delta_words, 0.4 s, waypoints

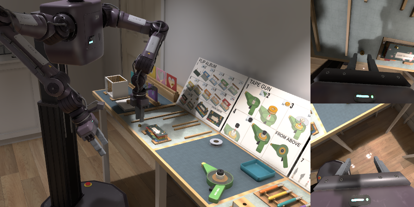R -191 626 1116, 50 87 2, 4 0 -100, 71. L -77 724 1584, 0 100 0, 53 0 -85, 30. Camera 771, 0 38 93, 100 0 0

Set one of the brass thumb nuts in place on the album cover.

R right 0 L left 1 down 31 tipaway 0
